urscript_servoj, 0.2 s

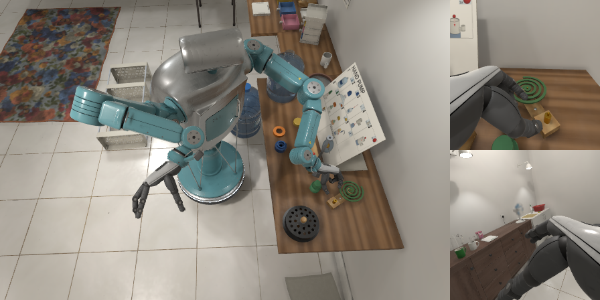R joints 19 141 11 138 -105 107 2, 392 -474 426, 64 -57 -51, -53 -81 24, 96, tips 15 -12 123, 21 106 124, 4 106 125. L joints 90 15 -97 78 28 -85 156, 694 104 77, 60 -23 -77, -36 -93 0, 28, tips 15 -17 124, 15 -76 125, 6 -44 74. Torso joints 211. Base. Camera 701 -508 1153, -37 35 -86, 72 70 -3
servoj([0.3281, 2.4559, 0.1926, 2.4159, -1.8241, 1.8645, 0.0286]) # right
rq_move(0) # right
set_thumb([0.015, -0.012, 0.123]) # right
set_index([0.021, 0.106, 0.124]) # right
set_middle([0.004, 0.106, 0.125]) # right
servoj([1.5758, 0.2540, -1.6990, 1.3560, 0.4936, -1.4845, 2.7244]) # left
rq_move(180) # left
set_thumb([0.015, -0.017, 0.124]) # left
set_index([0.015, -0.076, 0.125]) # left
set_middle([0.006, -0.044, 0.074]) # left
set_torso([0.211])
set_base([0.000, 0.000, 0.0000])

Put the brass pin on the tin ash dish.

servoj([1.5704, 0.2483, -1.6986, 1.3467, 0.4910, -1.4816, 2.7256]) # left
rq_move(179) # left
set_middle([0.006, -0.044, 0.073]) # left
set_base([0.000, 0.000, 0.0001])
